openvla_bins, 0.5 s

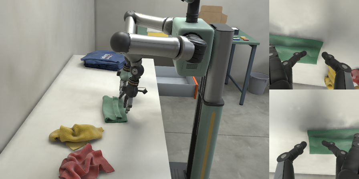R -84 9 1793, -25 89 38, 19 43 -88, 42, tips 0 -30 145, 23 103 129, 0 29 146, -23 102 129. L -49 104 1578, -26 89 36, 20 42 -89, 42, tips 0 31 145, 23 -103 129, 0 -29 147, -23 -102 129. Base. Camera 1625, 5 -91 -41

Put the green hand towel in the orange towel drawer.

142 118 124 128 140 119 84 128 128 128 128 128 128 128 128 128 128 128 128 142 117 127 129 141 119 85 128 128 128 128 128 128 128 128 128 128 128 128 128 128 128
